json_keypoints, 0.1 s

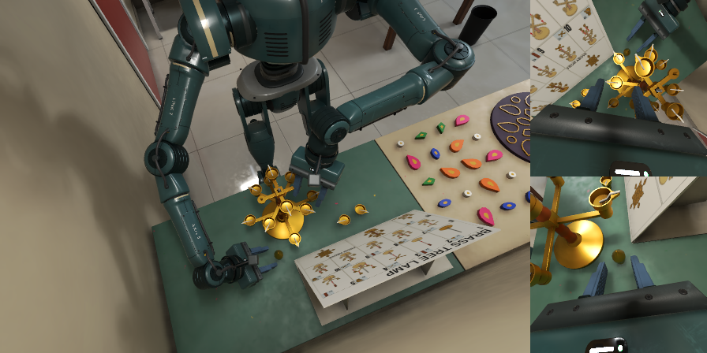R 517 -271 60, -7 70 -71, 99 10 0, 43. L 453 -124 251, 24 -29 -93, -77 -63 0, 50. Base. Camera 691 -263 913, -45 8 -89, 36 93 -9
{"right": {"points": [525.1, -355.4, 144.8, 485.4, -274.2, 59.8, 547.8, -267.8, 59.9]}, "left": {"points": [424.3, -88.9, 362.0, 426.1, -146.3, 250.9, 480.5, -101.6, 251.0]}, "base": [0.0, 0.0, 0.000]}

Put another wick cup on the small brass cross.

{"left": {"points": [437.5, -39.7, 333.9, 429.3, -96.1, 222.6, 490.4, -61.1, 222.6]}}
